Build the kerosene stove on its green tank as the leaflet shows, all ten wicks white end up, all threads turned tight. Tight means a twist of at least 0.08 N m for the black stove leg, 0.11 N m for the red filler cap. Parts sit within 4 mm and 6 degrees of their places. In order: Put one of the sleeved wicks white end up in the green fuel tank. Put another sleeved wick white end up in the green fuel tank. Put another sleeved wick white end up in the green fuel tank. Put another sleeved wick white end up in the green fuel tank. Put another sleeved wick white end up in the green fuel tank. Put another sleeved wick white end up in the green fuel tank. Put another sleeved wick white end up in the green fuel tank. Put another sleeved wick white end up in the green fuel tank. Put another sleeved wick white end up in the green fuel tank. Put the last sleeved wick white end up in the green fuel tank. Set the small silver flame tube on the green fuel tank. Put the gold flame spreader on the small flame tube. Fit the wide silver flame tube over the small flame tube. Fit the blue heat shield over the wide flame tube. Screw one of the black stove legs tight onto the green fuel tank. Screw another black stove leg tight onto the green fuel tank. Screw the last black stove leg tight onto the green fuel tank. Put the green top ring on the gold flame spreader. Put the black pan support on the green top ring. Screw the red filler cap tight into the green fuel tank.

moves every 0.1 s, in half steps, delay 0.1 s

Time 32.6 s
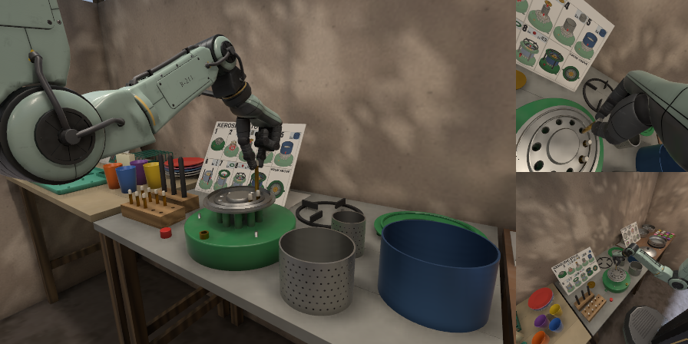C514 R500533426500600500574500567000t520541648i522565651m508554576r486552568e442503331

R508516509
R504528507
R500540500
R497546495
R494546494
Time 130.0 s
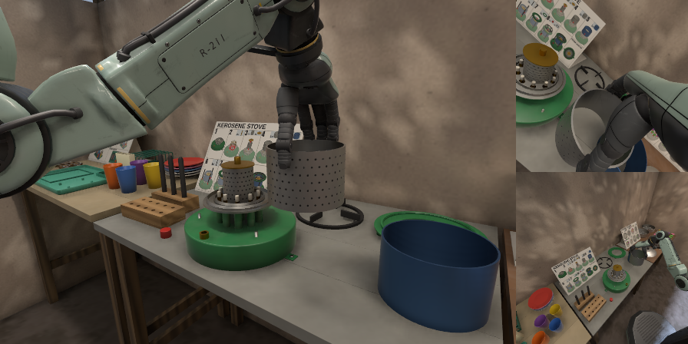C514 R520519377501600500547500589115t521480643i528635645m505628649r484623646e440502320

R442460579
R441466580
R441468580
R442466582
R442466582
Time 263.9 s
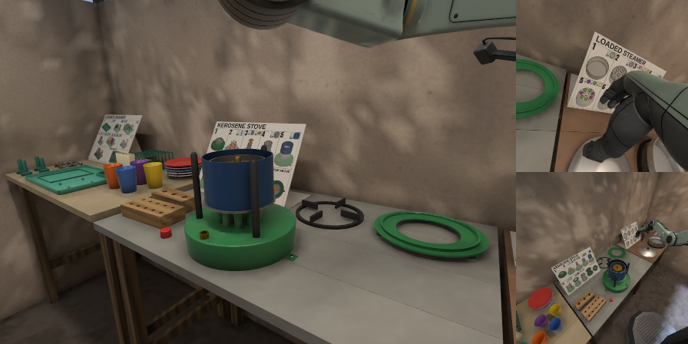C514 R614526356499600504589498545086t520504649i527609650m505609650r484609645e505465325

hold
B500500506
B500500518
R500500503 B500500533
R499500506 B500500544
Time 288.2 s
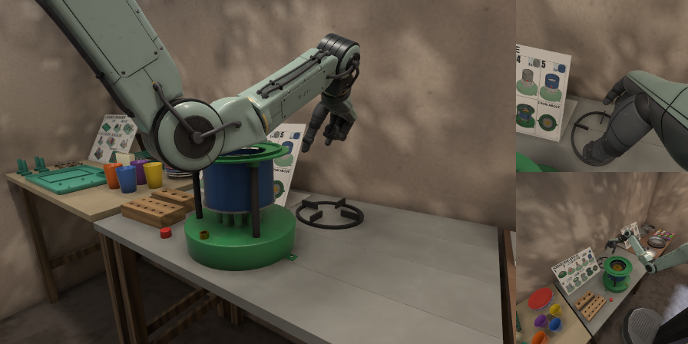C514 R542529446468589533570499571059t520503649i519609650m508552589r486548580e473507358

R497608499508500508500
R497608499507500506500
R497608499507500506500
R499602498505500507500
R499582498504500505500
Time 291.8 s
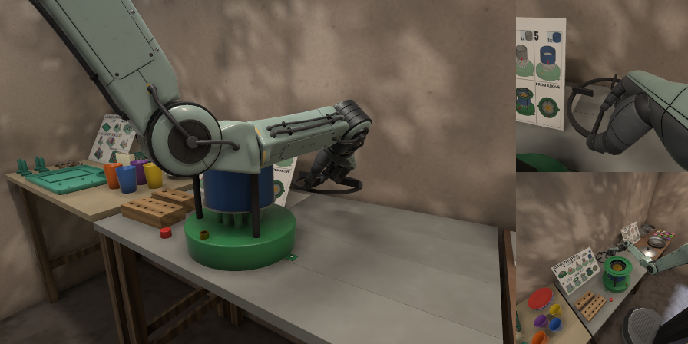C514 R540550447458582538568500574034t521519649i519591650m508554576r486552568e473508355

R459408516502494499500
R455410517501494502500
R453412518501494502500
R452414520t499524495
R454414520503494501500
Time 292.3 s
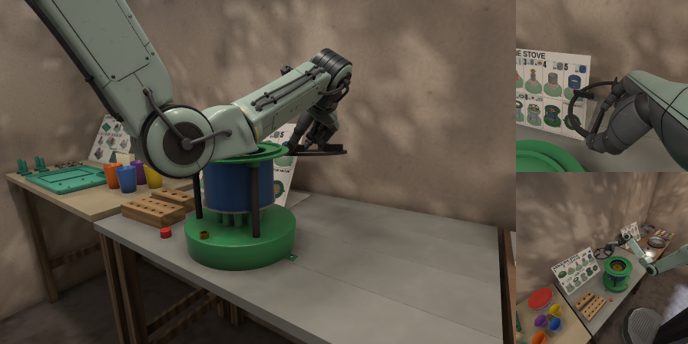C514 R529529450457582537565501576034t521519649i519591650m508554576r486552568e470509357

R453414518
R457420516502496499500
R468440512502496499500
R480462509
R491482504
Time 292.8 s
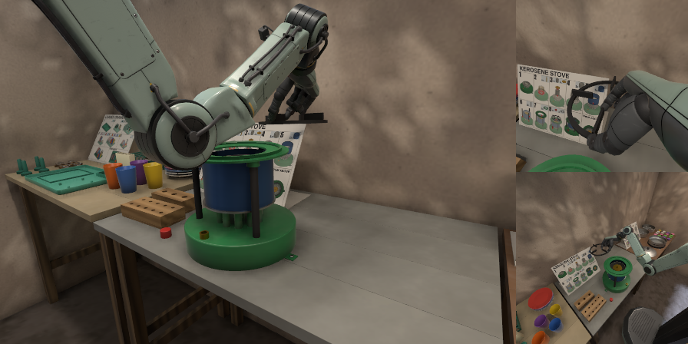C514 R517506455456582535563500578034t520519648i519591650m508554576r486552568e470507362

R498492501
hold
hold
hold
B494500500
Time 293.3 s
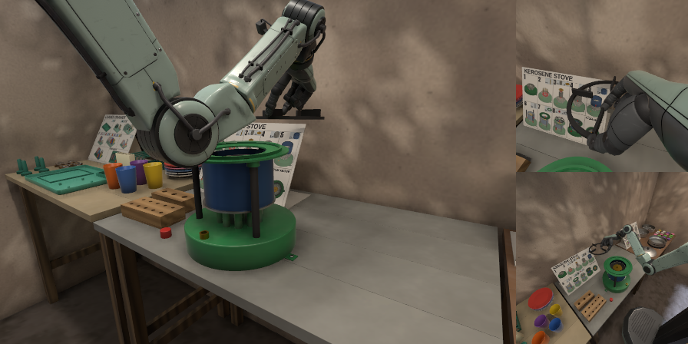C514 R515504456455582535562500578034t520519648i519591650m508554576r486552568e470507363

B484500500
B473500500
B463500500
B454500500
B448500500
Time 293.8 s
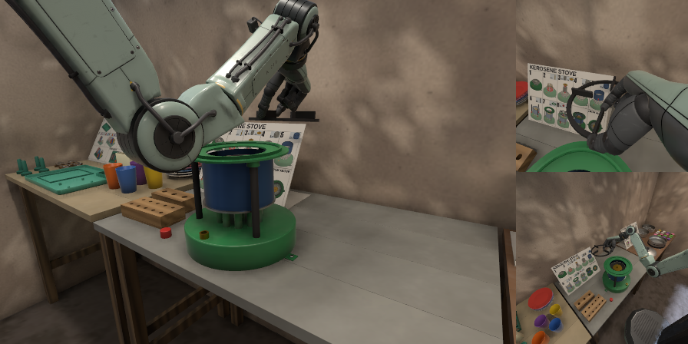C514 R510504449455582535562501579034t520519648i519591650m508554576r486552568e464507354

B445500500
B444500500
B444500501
B448500501
B454500500
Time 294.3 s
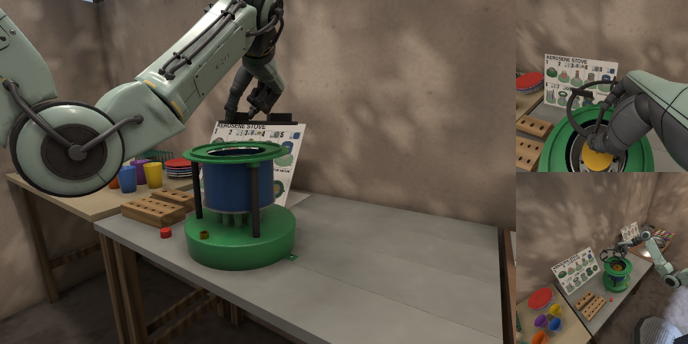C514 R490504423455582535562500579034t520519648i519591650m508554576r486552568e445507331

B462500500
B471500500
B482500500
hold
hold
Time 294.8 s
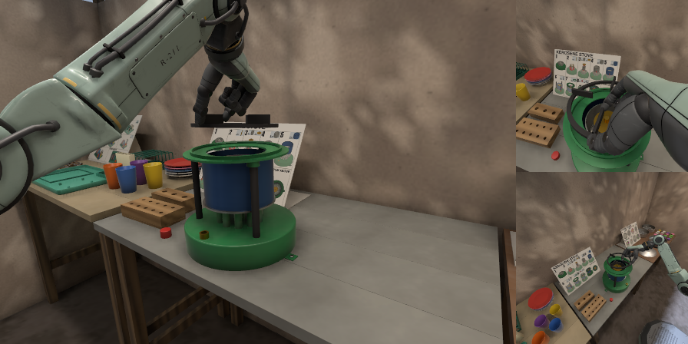C514 R478503408455582535562500578034t520519648i519591650m508554576r486552568e434507316

hold
R501500502502498499500
hold
hold
hold
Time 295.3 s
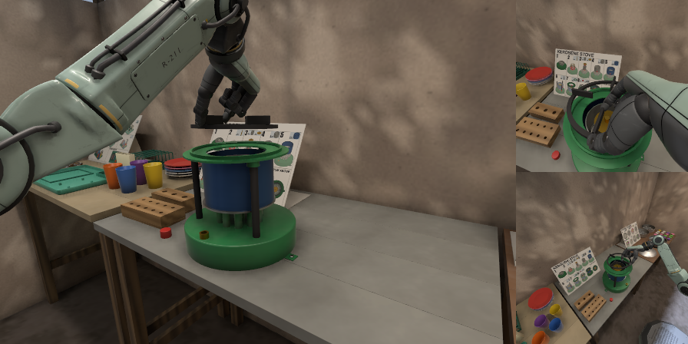C514 R478504409455582535561500579034t520519648i519591650m508554576r486552568e434507316

hold
R500508500
R499516498
R499530498
R500540500
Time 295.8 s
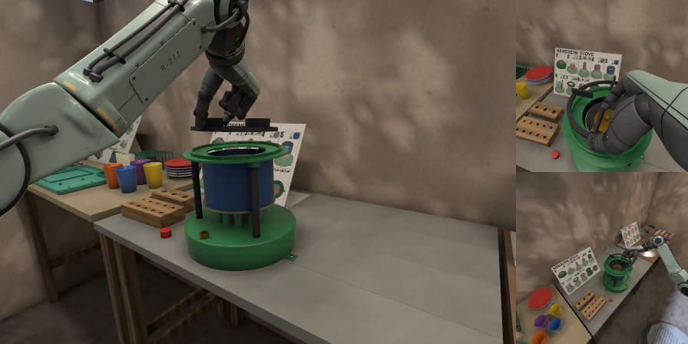C514 R478505409455582535561500579034t520519648i519591650m508554576r486552568e433507315

R500536500
R500522500
R502508499
hold
R499498498
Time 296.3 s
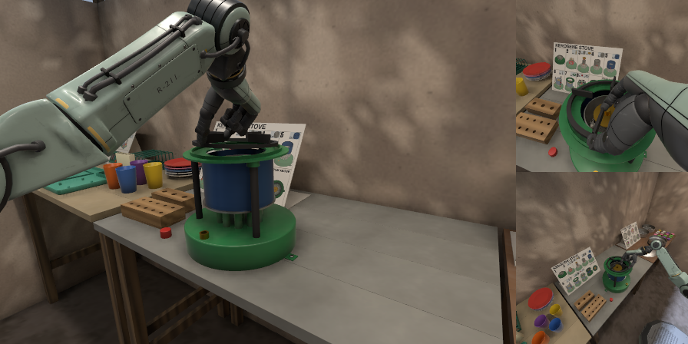C514 R478514409455582535561500579034t520519648i519591650m508554576r486552568e430509313

hold
hold
hold
R499498498505500496500
R501500497508500494500
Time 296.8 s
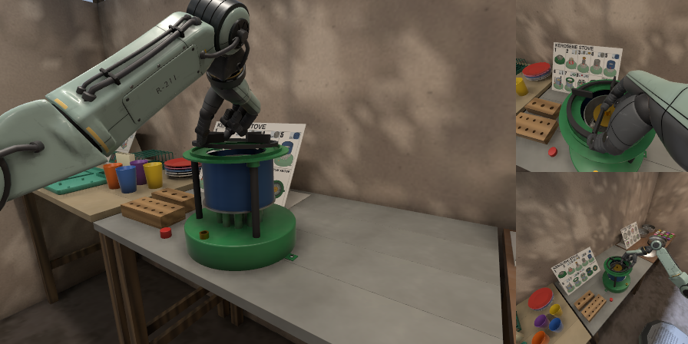C514 R478514409455582535561500579034t520519648i519591650m508554576r486552568e430509313

R501502497508500494500
R499502498509500496500
R499498498507500497500
hold
R500498500
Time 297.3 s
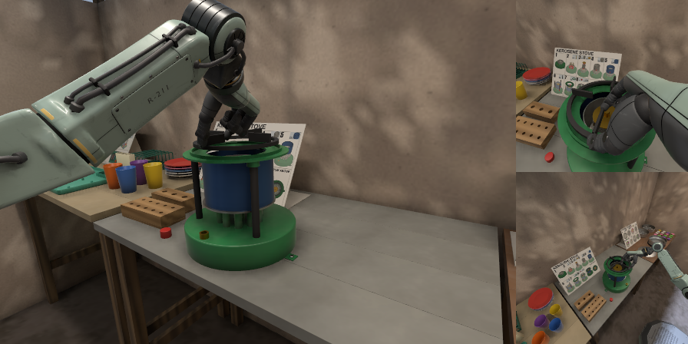C514 R479514408458581540561493579034t520519648i519591650m508554576r486552568e428511310

hold
R500500500
R500506500
R497512499
R497514499
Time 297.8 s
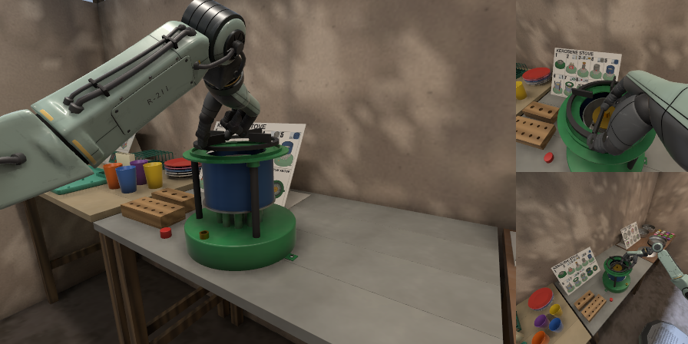C514 R479515409458581540561492579034t520519648i519591650m508554576r486552568e428511310

R500514500
R500510500
R500508500502502499500
hold
hold
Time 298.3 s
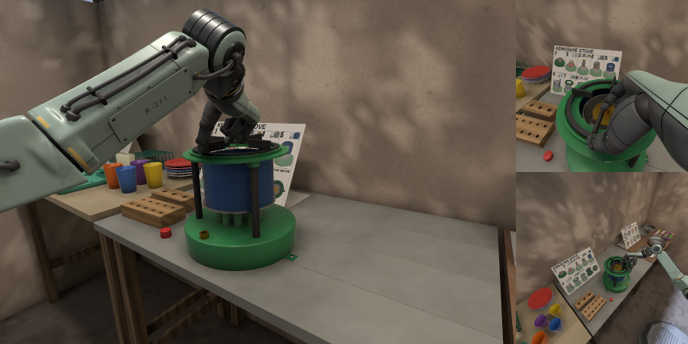C514 R478518409458581540561493579034t520519648i519591650m508554576r486552568e426511309

R500504500
hold
R500506500500500500500t500517498i503481497
R498504501t500506499i501494499
Rt499500500i499500500
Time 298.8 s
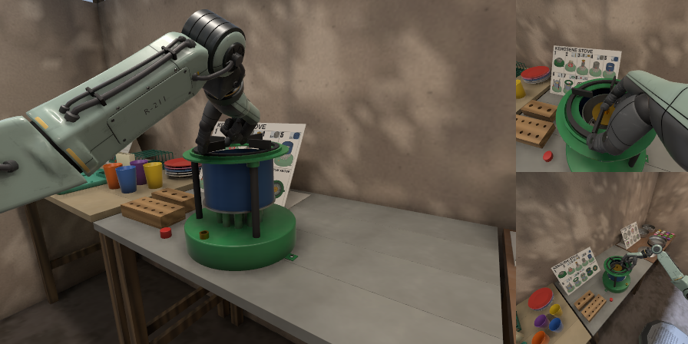C514 R479518408458581541562493578034t521519648i520591650m508554576r486552568e427511309

R498502501t499499500i499500500
Rt499499500i500499500
R498500501t499498500i501500500
R498496501t499496500i501502500
R500488500t499492500i501506500m500499504r500498503
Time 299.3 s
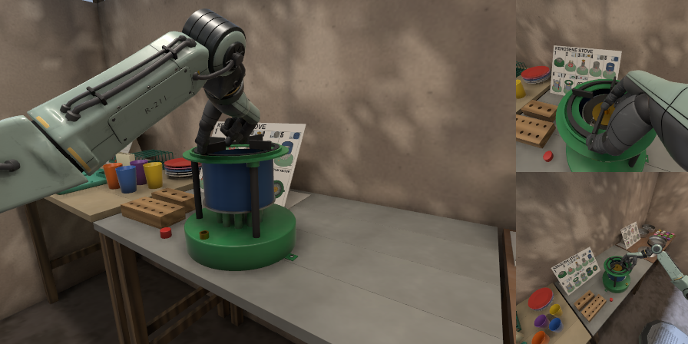C514 R479518409458581541562493578037t521518648i519594650m508554576r486552568e427511309

R500478500t499491500i500510500m500498508r500497507
R500474500i500508500m500498509r500497508
R499476498t500497500i500504500m500499508r500499507
R500486500m500500506r500499505
R500496500r500500503
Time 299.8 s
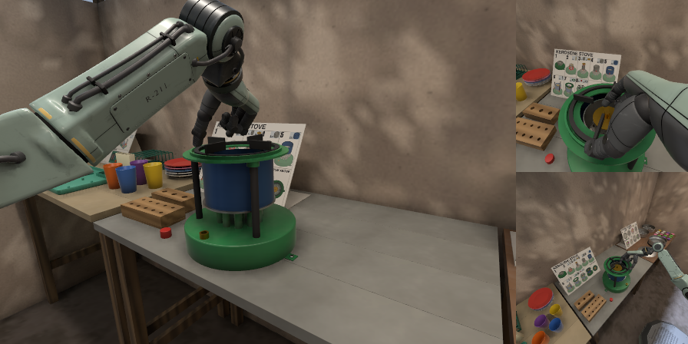C514 R478513409458581541562492578050t520508648i520604650m508552585r486549576e428511310

Rr500500502
hold
R500498500t500503500i500499500m500500501
R497486503499498498500t500507500i500495500
R490476507496494495500i500492500
R474486515491486489500t500505500i500490500
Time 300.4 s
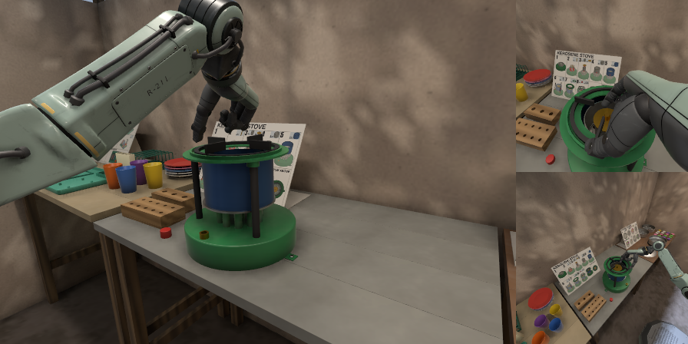C514 R478510409458582540561492579045t520512648i520601650m508552590r486549580e428510311

R461502525488478483500t500504500i500495500
R452512531487474479500t500504500i500497500
R452512531487472479500t500499500
R452512529487474479500t500503500i500494499m500500499r500500499
R451512528489474479500t500501500i500499500m500501500r500499500
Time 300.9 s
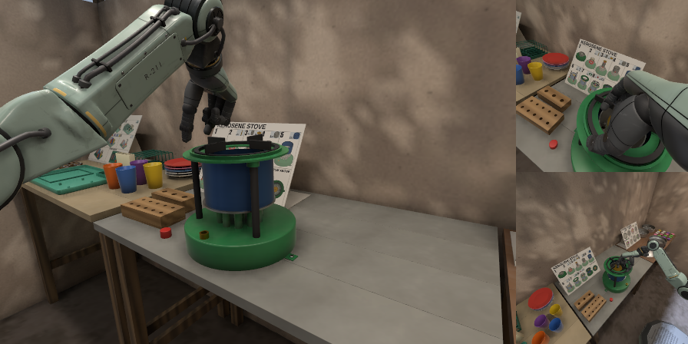C514 R467512415467592521541494591037t520517648i520593650m508552590r486549580e428508318

R451512528492472477500t500502500i500499500r500500501
R451512528494472476500t500501500i500502500r500500501
R449514528494474476500
R451514528494474476500
R450512526496474476500
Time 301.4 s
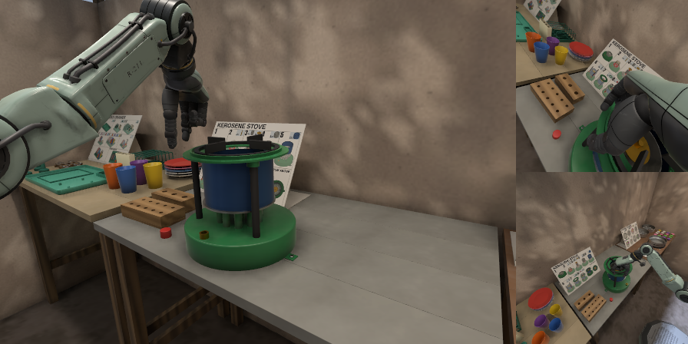C514 R454516423485599508515495599034t519519648i520592650m508553590r486548580e424506325

R450512526499474477500
R450514526499474477500
R452516525499474477500
R455522521501472476500
R460528517503472477500
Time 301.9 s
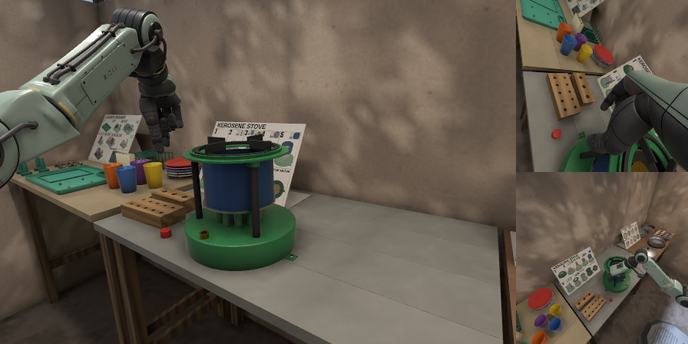C514 R441520430506600504488497599034t520519648i520592650m508553590r486548580e417506329

R469534513505474476500
R477542508508474477500
R486552502508472477500
R491558499508472477500
R495562498510474478500
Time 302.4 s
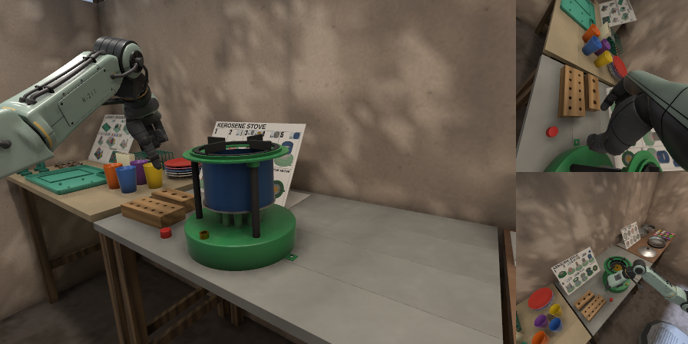C514 R435532433527595513462498592034t520519648i520592650m508553590r486548580e410510325

R497564497511474480500
R498564494513474479500
R499566494513474479500
R499566494514472481500
R500566496516472480500
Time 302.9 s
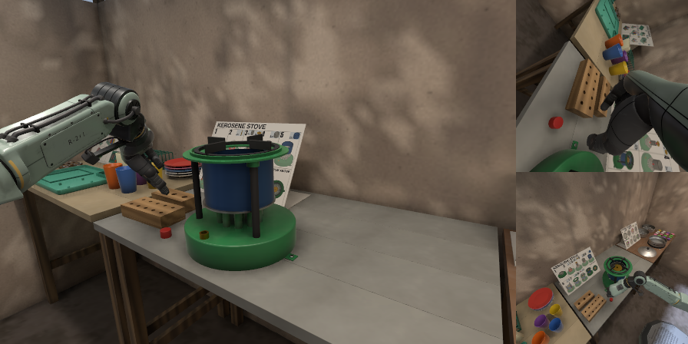C514 R435549433540586532439499579034t520519648i520592650m508553590r486548580e407514314

R499566494516474482500
R498564494516474482500
R500562496519472483500
R502560495518474486500
R500546496513480490500
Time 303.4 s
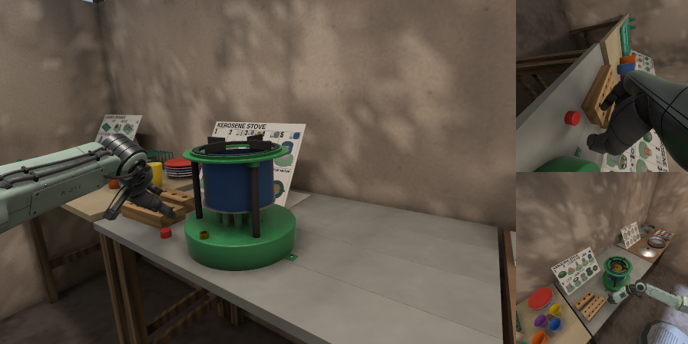C514 R435567432542572555421500561034t520519648i520592650m508553590r486548580e405516306

R499530498508488492500
R499514498505494496500
hold
R500500500
hold
R500502500
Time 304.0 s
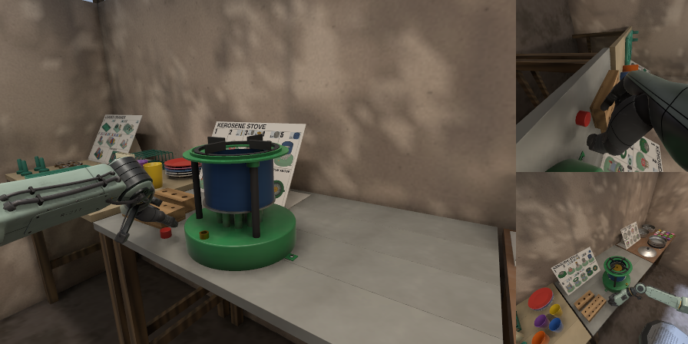C514 R435572432541567562416500554034t520519648i520592650m508553590r486548580e405517305

R502514499
R502528499
R502532499
R502530499
R499518498
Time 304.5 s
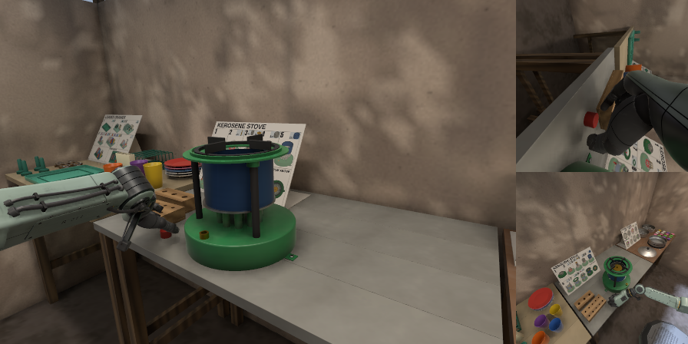C514 R435577432540567562416500554034t520519648i520592650m508553590r486548580e406516306

hold
hold
hold
Rt500501500i500499500
Rt500505500i500496500
hold
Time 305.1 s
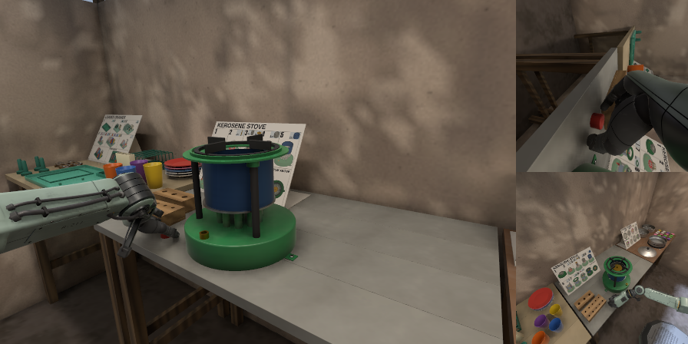C514 R435580432541567562416500554034t520519648i520592650m508553590r486548580e406516306

Rt500504500i500496500
Rt500503500i500496500
Rt500503500i500496500
Rt500503500i500496500
Rt500504500i500496500
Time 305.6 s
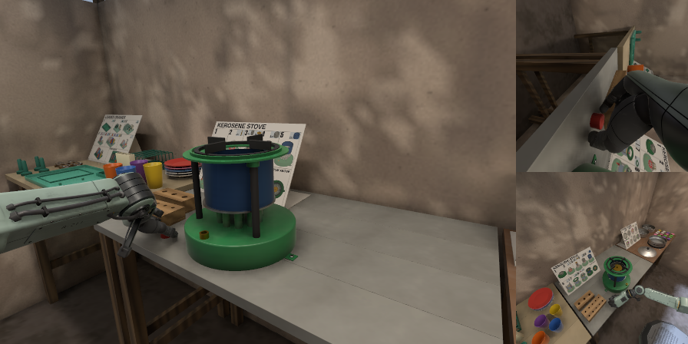C514 R435580432541567562416500554026t520525648i520587650m508553590r486548580e406516306

Rt500504500i500496500
Ri500496500
Rt499504500i500496500
Ri500496500
Rt500504500i501496500
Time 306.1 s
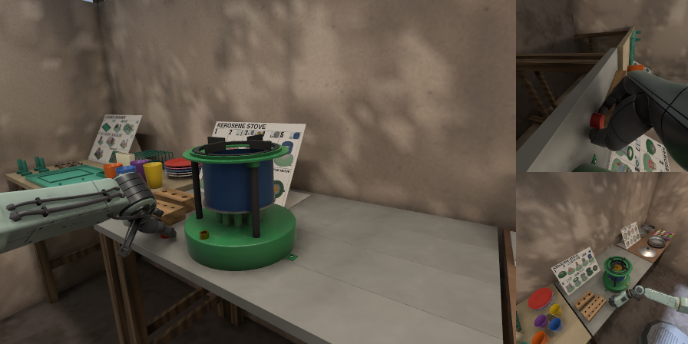C514 R435580432541567562416500554017t520530649i520580650m508553590r486548580e406516306

Rt500504500i500496500
Rt500503499i500498499r500500499
Rt501508498i501492498m500499497r500500497
Rt501513496i502487496m500499496r500500496
Rt501514496i502486496r500500496
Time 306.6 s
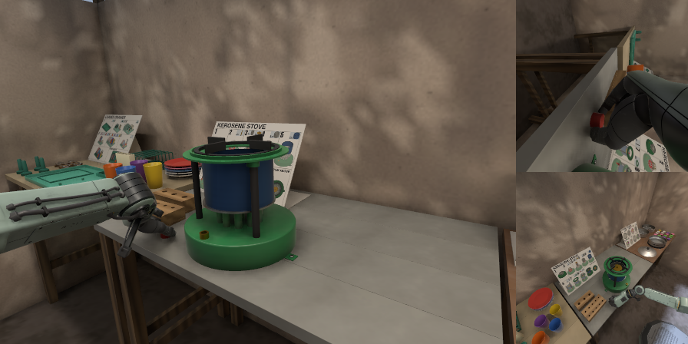C514 R435579432541567562416500554013t519533648i520578650m508553589r486548579e406516306

Rt501514497i502486496m500500496r500500496
Rm500500496r500500497
Rm500500496r500501497
R501496502m500500496r500501497
R501492502
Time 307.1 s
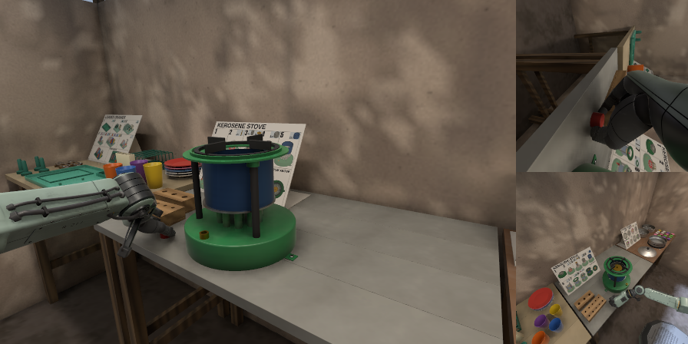C514 R435580432541567562416500554012t519534648i521577650m508552582r486549573e406516306

R500480500m500500496r500501497
R501470493498498501500
R511460469498492501500
R521456441501486502500m500501498r500501498
R529460420501482502500
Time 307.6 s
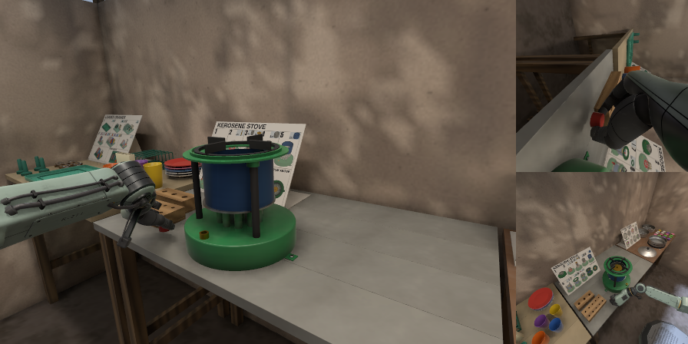C514 R436574431539567563415500553012t519534648i521577650m508552578r486550569e405517304

R537466413500478500500
R550470418500476500500
R561470428500476500500
R576468444500476500500
R587470454497476499500
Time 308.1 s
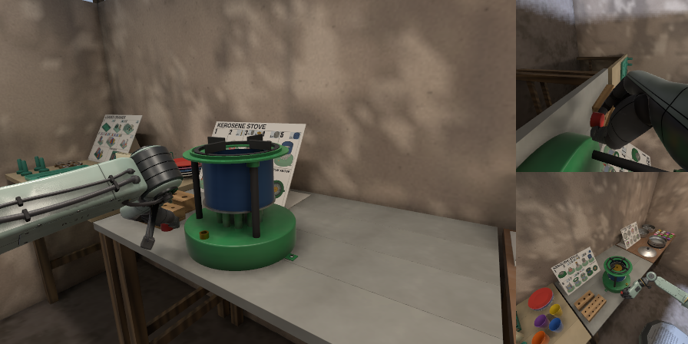C514 R447563407524566571406499533012t519534648i521577650m508553576r486551567e406518296

R592474465497478499500
R589478473498480501500
R560496483498486501500
R531514491
R509516496497498499500
